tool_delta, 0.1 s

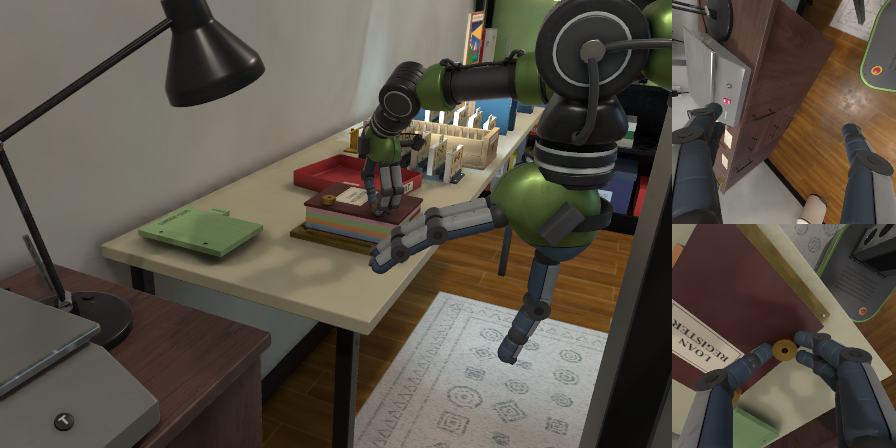R 94 393 1038, 1 100 0, 42 -1 -91, 23, tips 0 -21 145, 12 20 146, -12 20 146. L 110 260 448, -59 81 6, 80 59 -6, 126, tips 0 75 145, 12 -74 147, -12 -74 147. Base. Camera 1286, 1 39 92, 100 -3 0

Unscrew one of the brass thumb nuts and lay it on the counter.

R501499499500500553505t500498500i500502500m500502500 L500500500500500500500 B500500500
